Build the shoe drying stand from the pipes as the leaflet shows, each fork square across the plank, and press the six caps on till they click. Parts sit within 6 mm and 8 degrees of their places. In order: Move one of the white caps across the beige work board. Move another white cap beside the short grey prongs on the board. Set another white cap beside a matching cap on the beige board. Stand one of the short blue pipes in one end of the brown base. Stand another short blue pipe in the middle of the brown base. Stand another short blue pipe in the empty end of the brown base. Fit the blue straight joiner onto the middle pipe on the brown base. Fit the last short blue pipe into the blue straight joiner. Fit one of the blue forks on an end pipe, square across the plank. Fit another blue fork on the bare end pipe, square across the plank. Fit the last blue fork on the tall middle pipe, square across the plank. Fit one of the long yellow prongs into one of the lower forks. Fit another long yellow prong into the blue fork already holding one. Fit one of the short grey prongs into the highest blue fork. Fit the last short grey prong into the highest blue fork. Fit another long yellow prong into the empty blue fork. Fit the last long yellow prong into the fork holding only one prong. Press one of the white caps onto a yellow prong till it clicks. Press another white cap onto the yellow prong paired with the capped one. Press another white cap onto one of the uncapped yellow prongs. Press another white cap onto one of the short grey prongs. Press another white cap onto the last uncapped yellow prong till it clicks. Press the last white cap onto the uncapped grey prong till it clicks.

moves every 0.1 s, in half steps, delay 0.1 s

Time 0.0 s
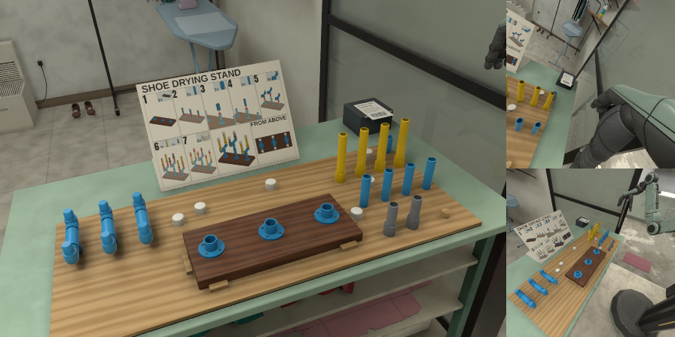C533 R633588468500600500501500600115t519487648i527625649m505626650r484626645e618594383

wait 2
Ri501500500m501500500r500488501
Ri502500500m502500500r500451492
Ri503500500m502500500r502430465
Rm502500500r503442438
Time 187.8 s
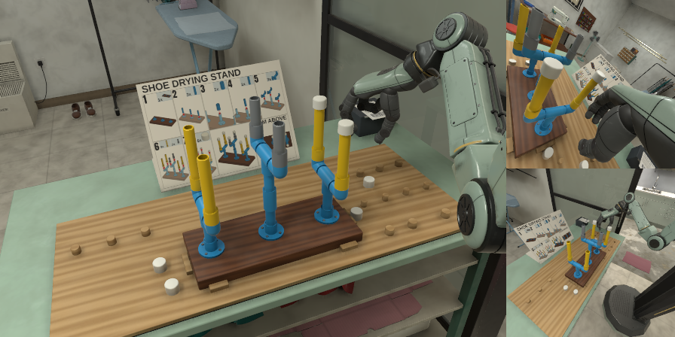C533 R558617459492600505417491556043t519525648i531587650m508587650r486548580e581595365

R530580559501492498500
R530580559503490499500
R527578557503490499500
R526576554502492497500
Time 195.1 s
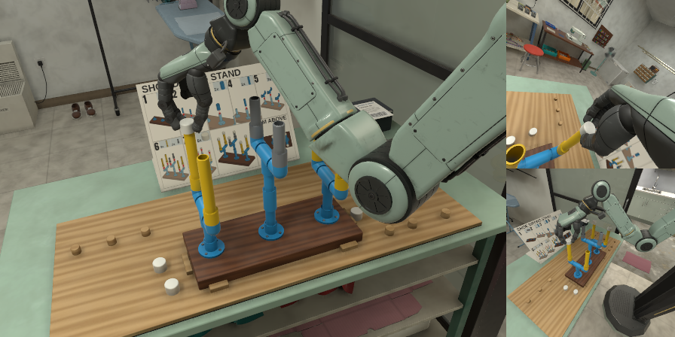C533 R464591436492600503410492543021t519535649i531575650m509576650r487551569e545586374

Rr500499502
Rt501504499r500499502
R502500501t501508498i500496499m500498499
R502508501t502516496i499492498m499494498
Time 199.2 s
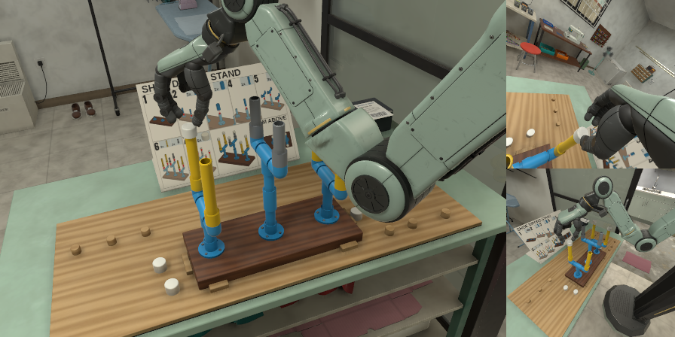C533 R461586433493599508413490549039t519528648i531586650m508586650r487551572e542586370

R443564435511530495500r500499506
R451582445508530496500r500498505
R457588456504528498500
R461592464501526498500
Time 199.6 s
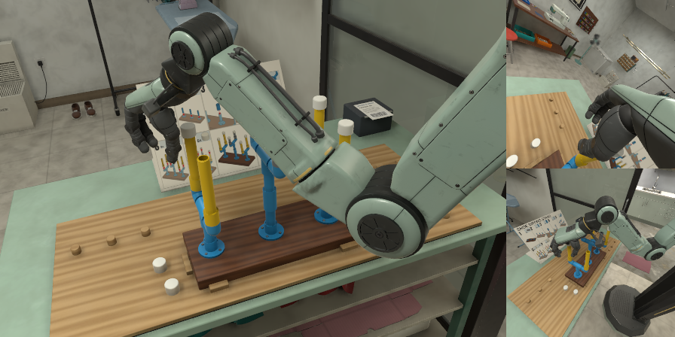C533 R450601420499599515426490566043t520525649i530588650m508587650r487549579e541590357

R464596471499526502500
R472602481495526504500
R478606493494522505500
R486606503494518508500
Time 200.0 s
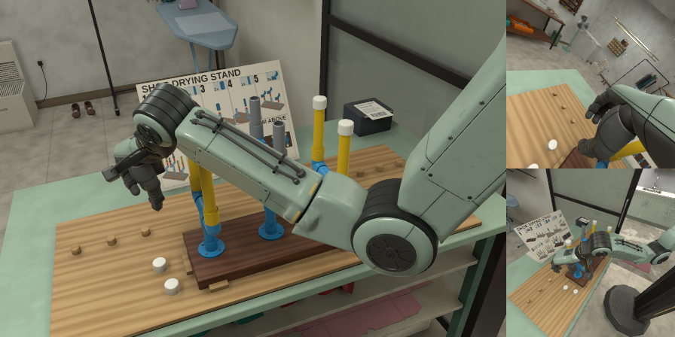C533 R443622414501599513440491580043t520525649i530588650m508587650r487548580e540590354

R493608510493514510500
R499608512494510508500
R502602508497506505500
R501584506499504504500
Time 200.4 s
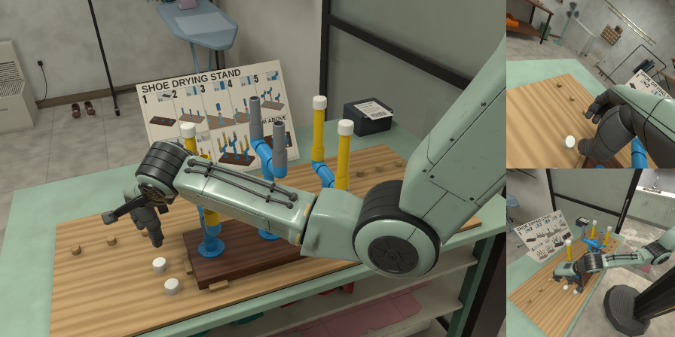C533 R441645416498600508449492585043t520525649i530588650m508587650r487548580e541590354

R501562503
R502534501
R502512501499500502500
hold
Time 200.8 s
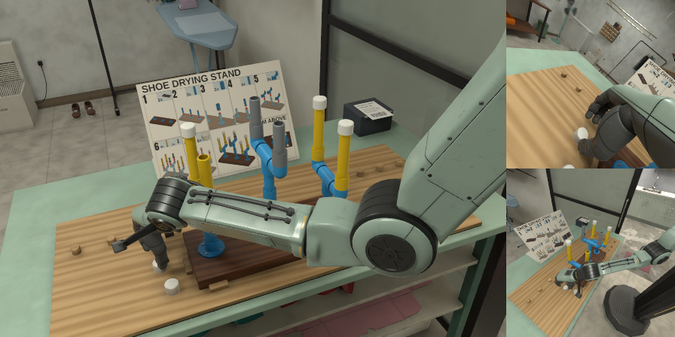C533 R441656416496600508450491586043t520525649i530588650m508587650r487548580e540590354

hold
hold
R501514498t500504500i500496500m500497500
R503528499t500507500i500492500m500493500
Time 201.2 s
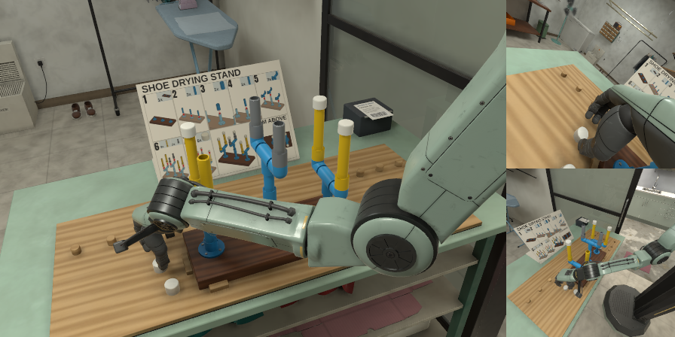C533 R441657416496600508450491586043t520525649i530588650m508587650r487548580e541590354

R502532501t500510500i500490500m500490500
R500526500t500505500i500494500m500495500
R501516498t500504500i500495500m500495500
Rt500504499i500497499m500498499
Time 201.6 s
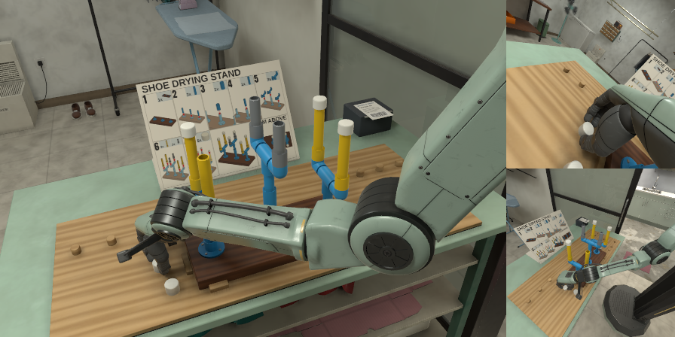C533 R441663416496600508450491586025t520534649i531578650m508579650r487548580e540589355

Rt501516495i499492497m499493497r500501497
Rt502525492i498488496m499489496r500500496
Rt502522493m499491497
R499496502t502520494m500491497r500500497
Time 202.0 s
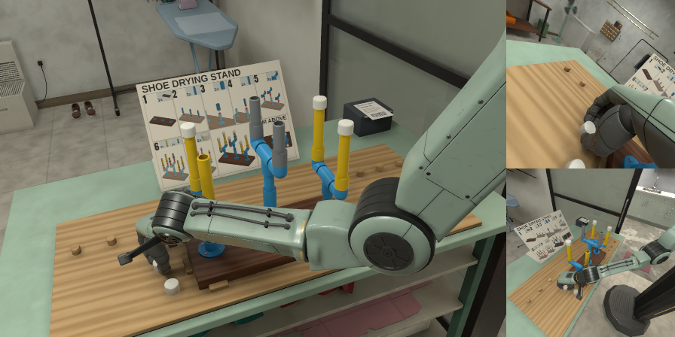C533 R441663416496600508450491586019t520538648i530576649m508575649r487549576e540590355

R500478500t502518494m500492497r500500497
R499452497t501517495i499490498m500493498r500500497
R501424491501502498500t501515496i499491498m500494498r500501497
R502404482502504497500t501514496r500501497
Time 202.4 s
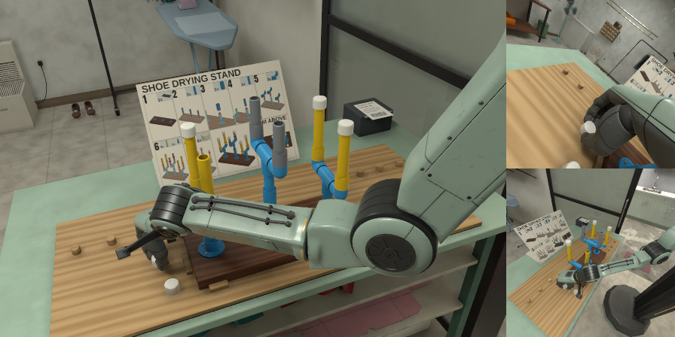C533 R441656416496600508450491586019t520538648i531576650m508575649r487549573e542590353

R504394476502504497500t501512497i499493498m500495498r500501497
R509392477503506495500t501510497i499494498m500496498r500501497
R513394477503506495500t501508498i499495498
R517394482502506494500m500497499r500501498
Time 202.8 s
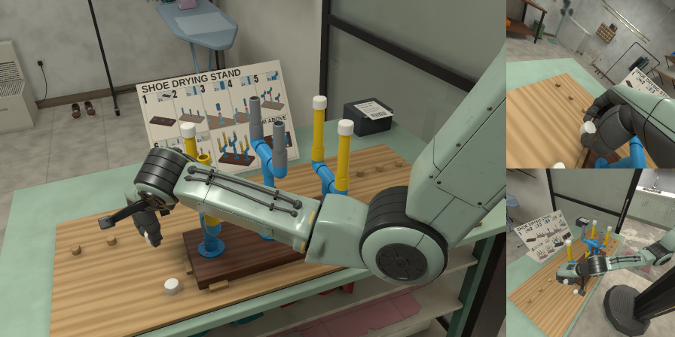C533 R443633411498599511453489588019t519537648i531575650m508575649r487550569e542591351

R524394490502504494500r499502499
R531394497502504497500t500510497m500496499
R540398508t500511497i499494498
R549402521501500498500
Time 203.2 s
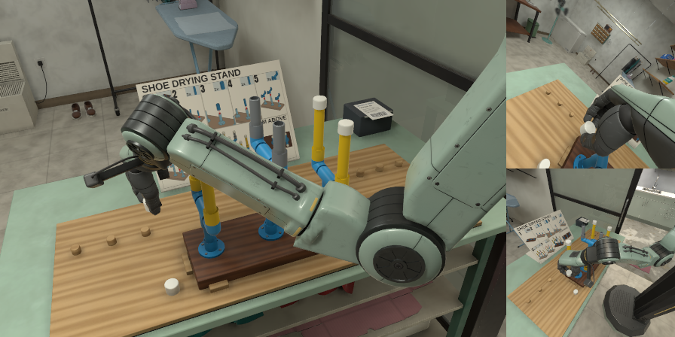C533 R449610409500599513456488589020t519537648i531576650m508576649r486552568e541590351

R555410533503498499500t501511497i499493498m500495498
R560418543502498501500t501512497
R566426552500496500500
R568432556499496502500
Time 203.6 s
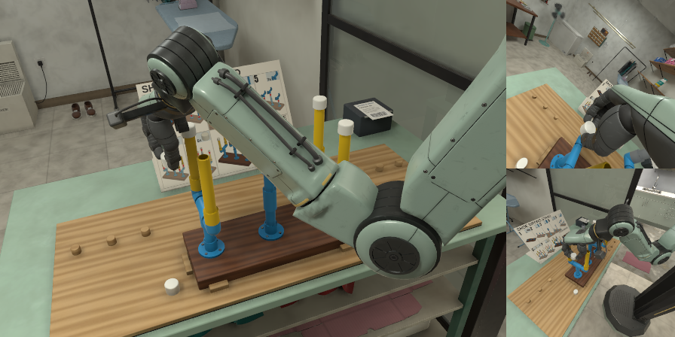C533 R461591417499599514454487588019t519537648i531575649m508576649r486552568e542590356

R571438560499496504500
R574444562501494503500
R576450566499494502500
R577456569498494503500
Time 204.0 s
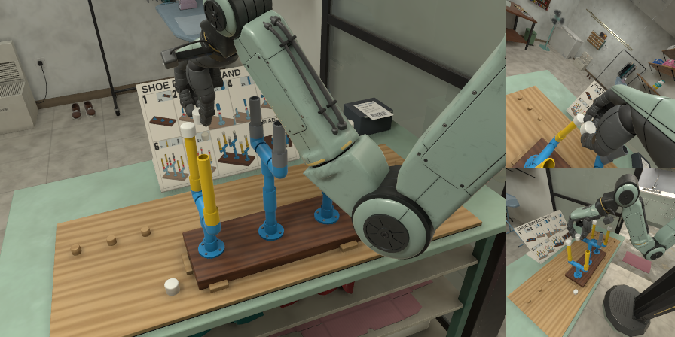C533 R477578430495599514451486586019t519537648i531575649m508576649r486552568e544589365

R579468568496496502500
R579484566494498498500
R563502550493500496500
R542516531495500497500
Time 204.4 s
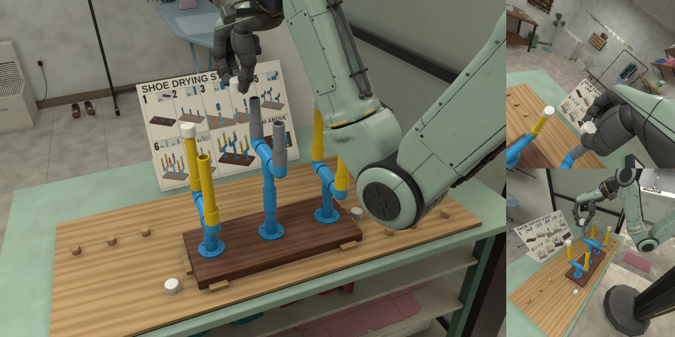C533 R494572445494599510449489585019t519537648i531575649m508576649r486552568e549587375

R518514512
R503506502
hold
R500500500
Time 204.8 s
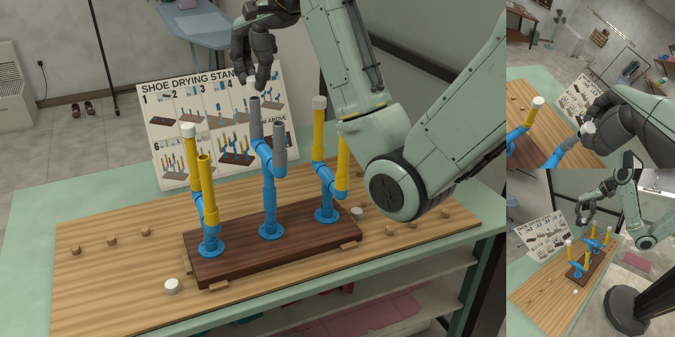C533 R497574447495600508448491585019t519537648i531575649m508576649r486552568e551587376

hold
hold
hold
hold
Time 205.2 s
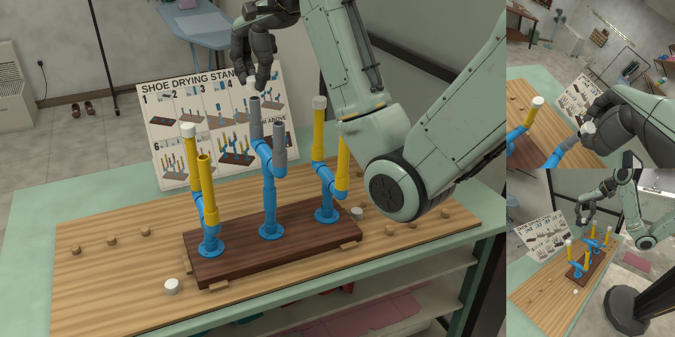C533 R497575447495600508448491585019t519537648i531575649m508576649r486552568e551587376

R500508500
R500516500
R500520500
R500518500
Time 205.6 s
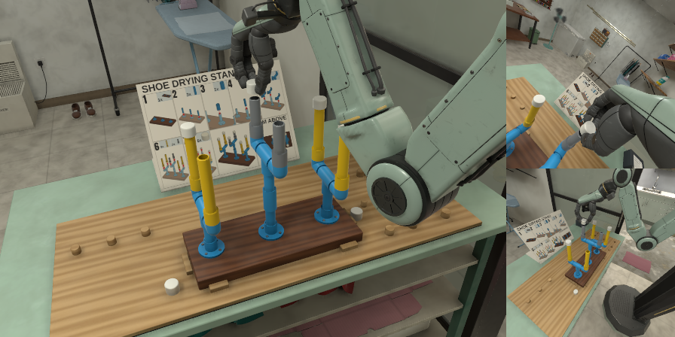C533 R497577447495600508448491585019t519537648i531575649m508576649r486552568e552588374

R501516498
R500514500
R500514500
R500516500
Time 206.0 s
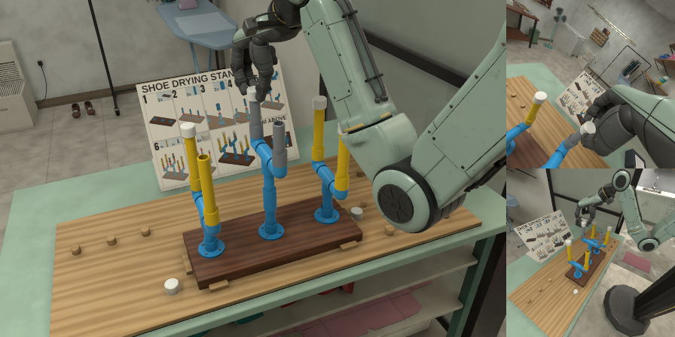C533 R497581447495600508448491585019t519537648i531575649m508576649r486552568e554590372

hold
R500504500t502512497
hold
hold
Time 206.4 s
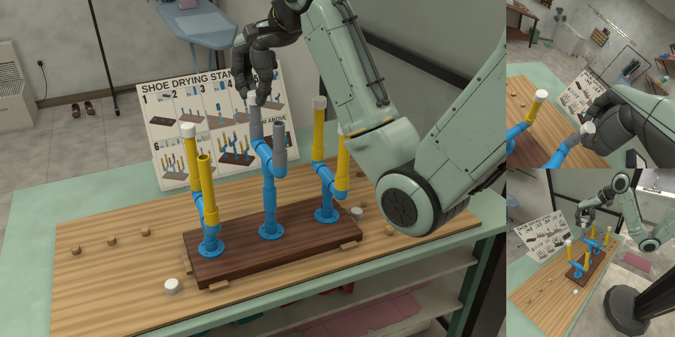C533 R497582447495600508448491585019t520537648i531575649m508575649r486552568e554590371

R500506500t502516496i498491498m500493498r500499500
R500516500t503528490i497485495m500488495r501499501
R500520500t504535485i497481493m499484493
R500520500t504535485
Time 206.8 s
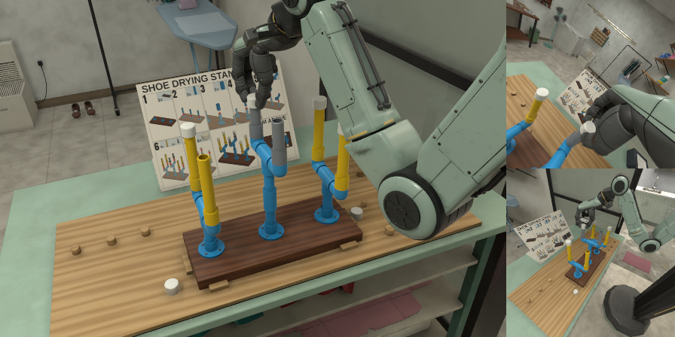C533 R497584447495600508448490585017t520539648i531576650m508575649r487551568e555591370

R501526498t504535485i497479492m499482492r500500499
R501530498i497478492
R501528498t504534485i497479493
R502524497
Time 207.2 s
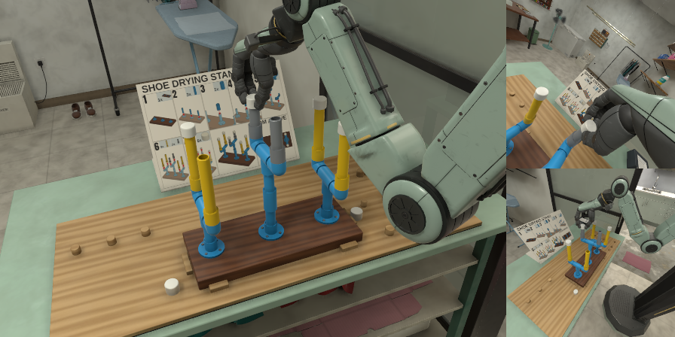C533 R497585448494599510449489585015t520541647i532576650m508576649r487551567e556591368

R501510496
R501494496
R501482498
R503474499
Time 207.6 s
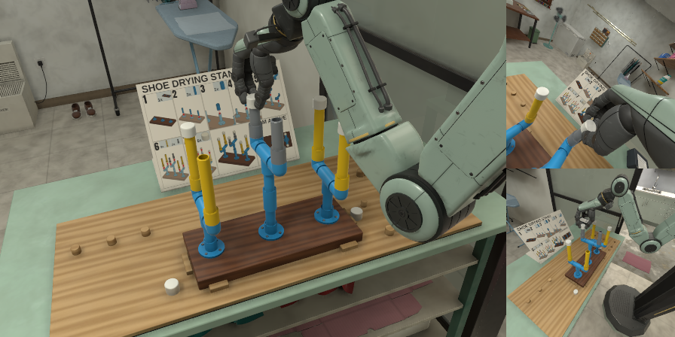C533 R497584447495600508448491585016t520541647i533575650m508576649r487551567e555591370

R503480499
hold
hold
hold
hold
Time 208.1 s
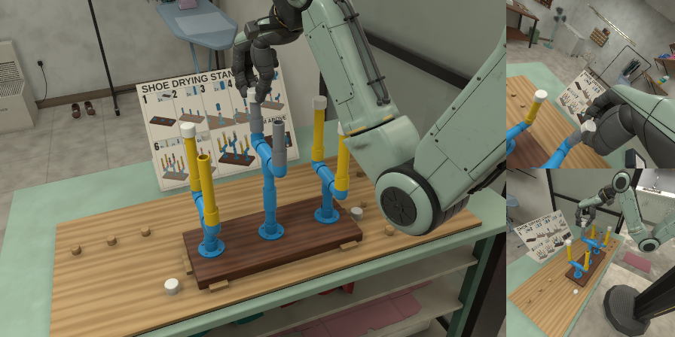C533 R498581447495600508448491585016t520541647i533575650m508576649r487551567e554590371

R500512500t502518494i497490497m500491497
R500520500499500502500t501500500i500499500m500499500
R500516500t500499500i500501500m500501500
hold
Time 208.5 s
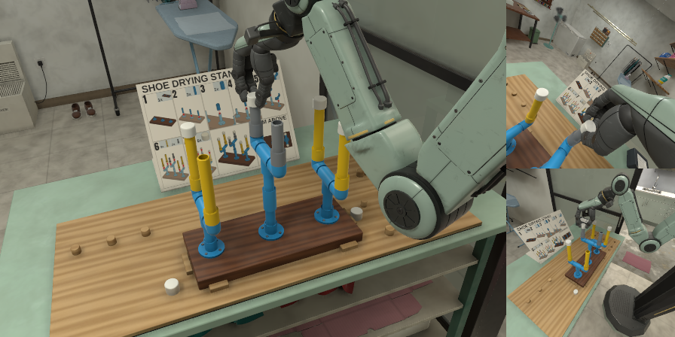C533 R498584447495600508448491585019t521538648i533577650m508577650r487551567e555591370

R500498500t500501499i500501499
R500490500t500500499i500501500m500501500
R500474500t500496500i500505500m500505500r500500501
R507458500t499489501i499509500m500510500r500498506
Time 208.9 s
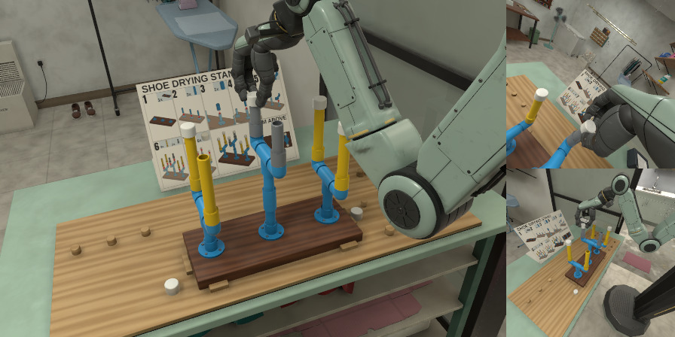C533 R498582447495600508448491585023t520537647i533579650m508580650r487551568e554590371

R539454500504502501500t499487502i498510500m500511500r500499506
R576462498509504501500t499491501i498505500m500506500r500499507
R599480492509500501500m500501500r500499506
R608496486507494500500m500498500r500499505
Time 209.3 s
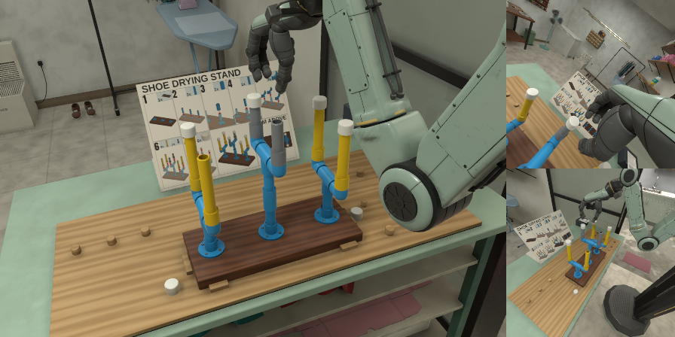C533 R512574447494599513449485585044t519525649i531588650m508589650r487549576e559591372

R608510484506492499500r500499503
R605522484503492499500
R598538487r500500501
R590552491
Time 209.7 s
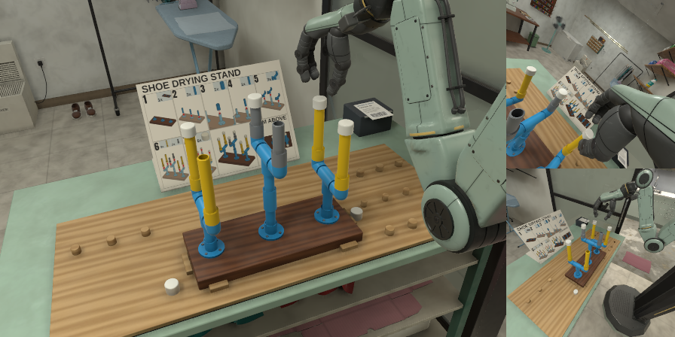C533 R535578444492598516445482582043t519525648i531588650m508587650r487548579e572595362

R580568496498504499500
R568582500497508498500
R550592505497514498500
R537600510497518498500
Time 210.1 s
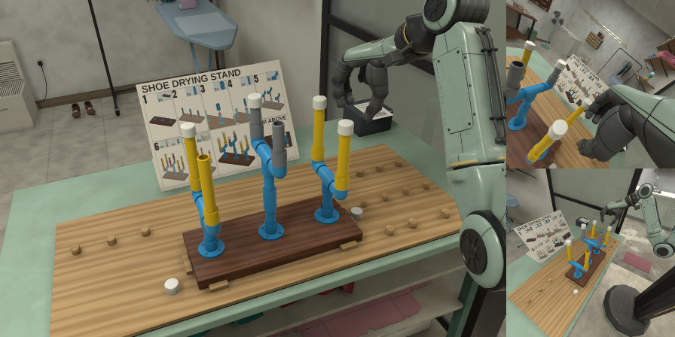C533 R550595444493599514450484585043t519525648i531588650m508587650r487549580e577598346

R525604512497522498500
R518606512497522498500
R513606513497522498500
R509608516497522498500
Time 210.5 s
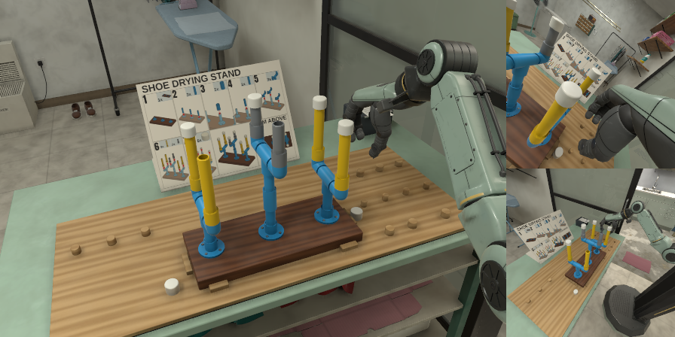C533 R555618447496599511464488592043t519525648i531588650m508587650r487549580e578598335

R503608517498522499500
R500608514498522499500
R498606513498518499500
R498602511498514499500
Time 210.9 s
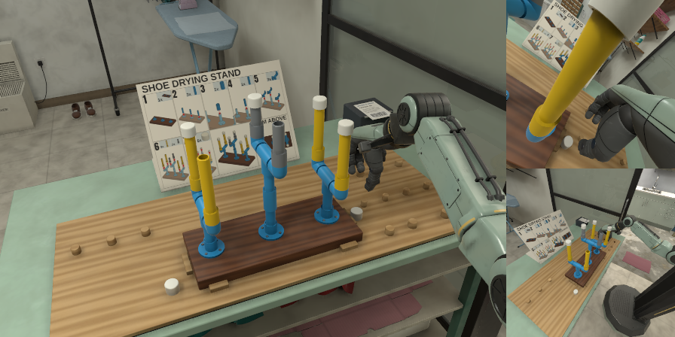C533 R555642450498600509478491597043t519525648i531588650m508587650r487549580e578598332

R498584506500510500500
R498562503
R497532501
R497508501
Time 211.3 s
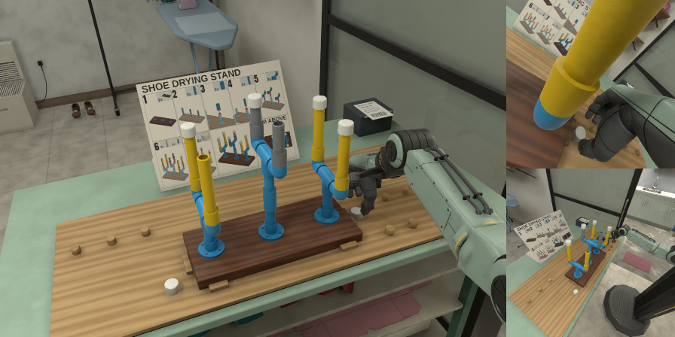C533 R555656451498600508483492598043t519525648i531588650m508587650r487549580e578598332

R497500501500502500500
hold
hold
hold
R502516501t500503500i500496500m500497500
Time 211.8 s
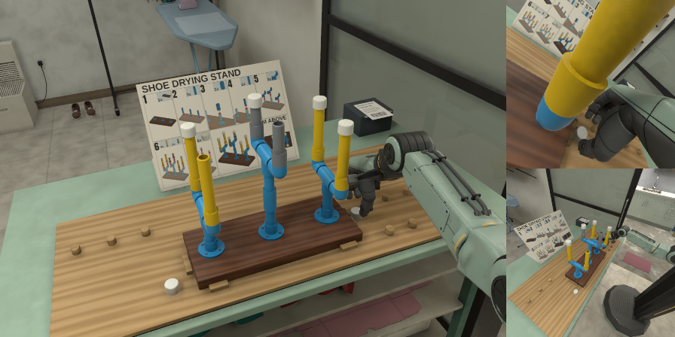C533 R555656451498600508484492598043t519525648i531588650m508587650r487549580e578598332

R500530500t500507500i500492500m500493500
R500532500t500509500i500490500m500491500
R500526500t500509500i500494500m500495500
R500516500t500503500i500495500m500495500
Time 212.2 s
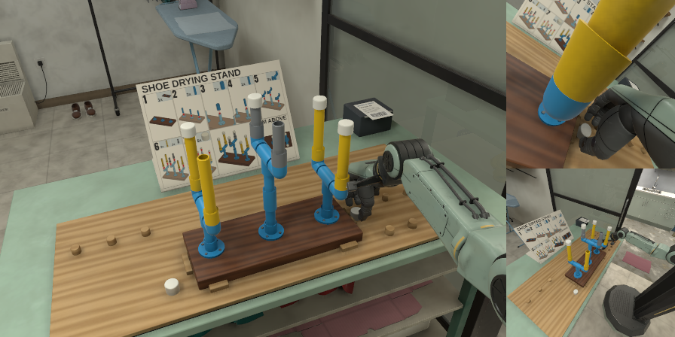C533 R555662451498600508483492598028t519532648i531579650m508580650r487549580e578598333

R500506500t500498500i500499500m501499500
Rt501510497i499493498m500495498r500500499
R500500500501500498500t503523493i498488496m500490496r500500496
R500500500t503528491i498486495m499488495
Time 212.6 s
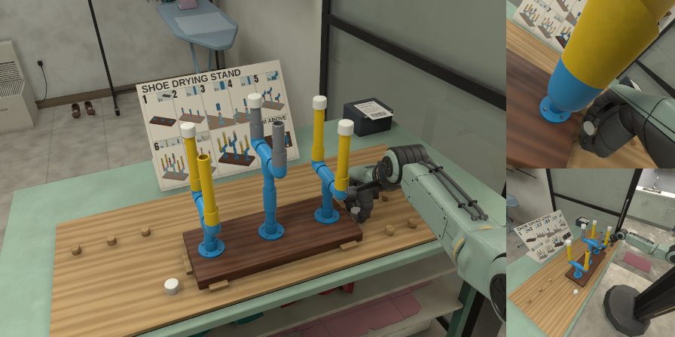C533 R555663451499600508483492598021t519536648i531576650m508575649r487549579e578598333

R500496500t503523492m500492496r500500496
R500478500t503520494i498486496m500493497r500500497
R501454498t502512497i499490498m500496499r500500497
R499426497500498500500t502511497i499491498m500497500r500501497
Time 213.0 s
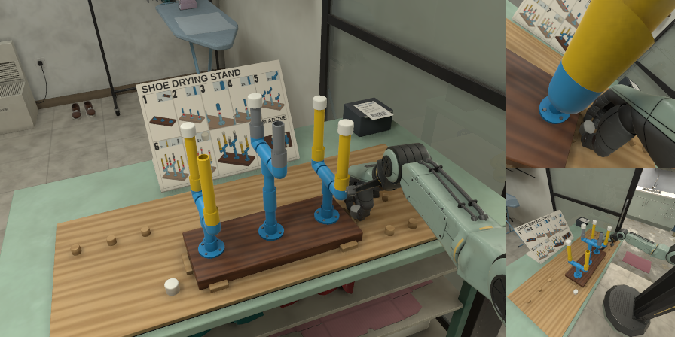C533 R555660451499600509483491598018t519537648i531576650m508574648r487549574e578598332

R499406497499496502500r500501497
R498394496499492502500t502511497i499492498r500501497
R496392495500490500500t501510498r500501497
R495392494500488500500t501509498i499493498m500497499r500501497
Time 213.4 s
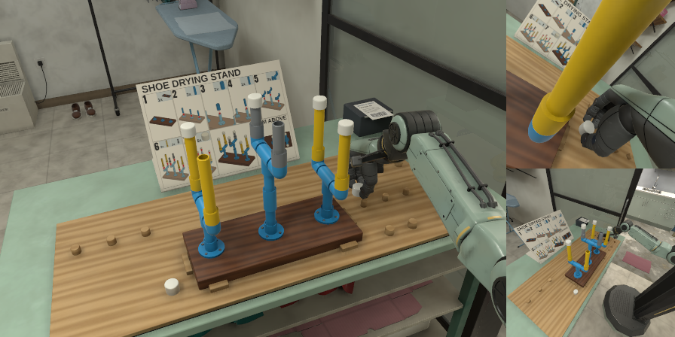C533 R555639450498600509479490597019t519537648i531576650m508574649r487550570e578598332

R494392491501486503500t501508498m500498499r500501498
R492392490501484503500t501507498i498495498m500499499r500501499
R489394488499484502500t501506499
R484394484499480502500t502505499m499500500
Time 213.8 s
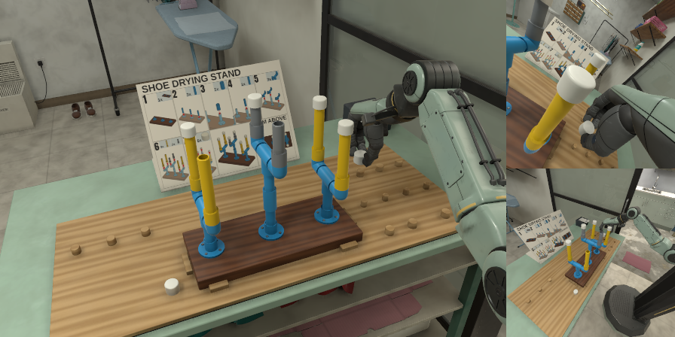C533 R553615448496599510469489595020t519536648i531576650m508574649r487551567e577598338

R480394484501478503500t502508498i499494499m500498500
R474396482501476503500t502511497i499493498m500498499
R464400478499474502500t502512497i499492498m500497499
R452408475499472502500t501511498
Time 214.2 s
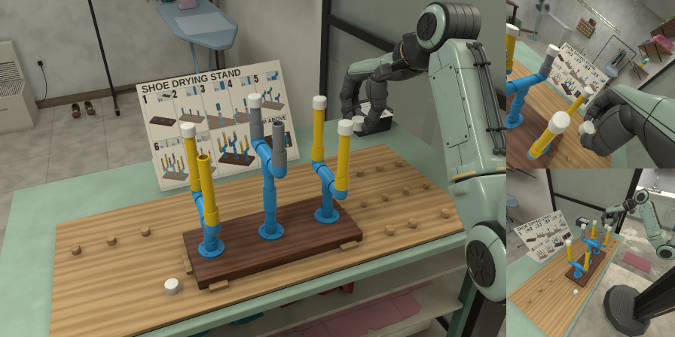C533 R548593443493599511455487588020t520536648i530576650m508574649r487551567e576597352

R440418471501470503500
R426432467502472501500
R415446462502472501500t501509497i499493498
R408462457500474500500t501507498i499494499m500499500
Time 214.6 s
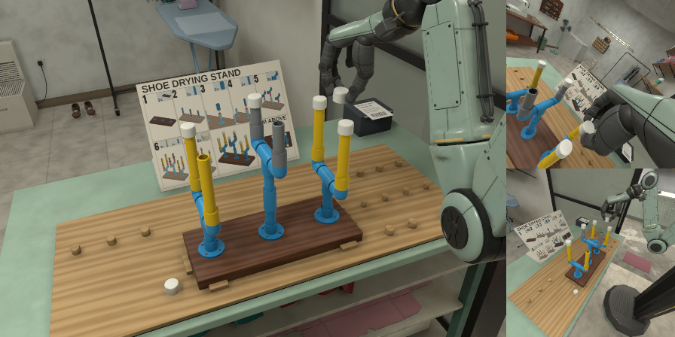C533 R534576437490599511437485577019t519536649i531576650m508574649r487551567e571595364

R406476450500476500500t501505499
R407488444498480499500
R417498441498484499500
R439510451498488499500t501505499i500496499r500500501
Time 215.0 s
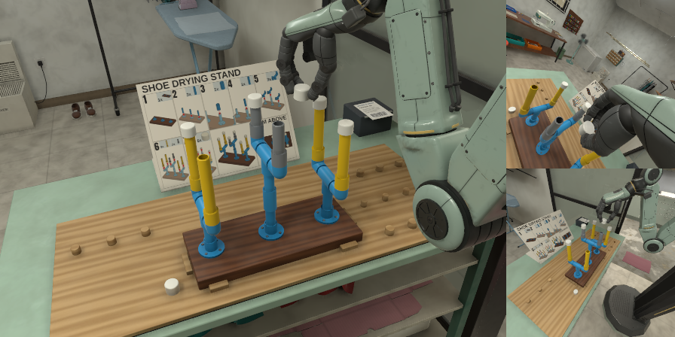C533 R515572425491599509426487566020t519535649i530575650m508574649r487551567e564594365

R463518465t501504499m500501500r500499502
R484514482497496501500t501503499i500497499r500499503
R496506495r500499504
Rr500499504
